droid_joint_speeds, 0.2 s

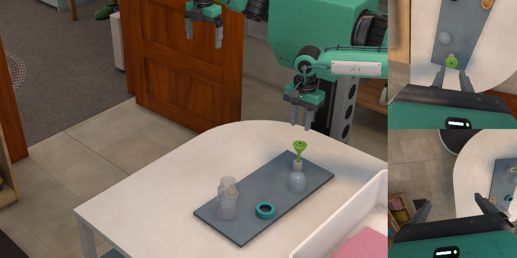R joints 123 49 -96 117 -62 98 -111, 457 -205 358, 0 0 -100, 0 100 0, 110. L joints 109 47 -104 122 100 -83 73, 475 184 195, 0 0 -100, 0 -100 0, 36. Torso joints 538. Base. Camera 1698 808 1065, -63 -54 -55, -64 77 -2

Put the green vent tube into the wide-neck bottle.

[0.00, 0.00, 0.00, 0.00, 0.00, 0.00, 0.00, 0.00, 0.00, 0.00, 0.00, 0.01, -0.01, 0.00, 0.01, 0.68, 0.000, 0.000, 0.000, 0.00]
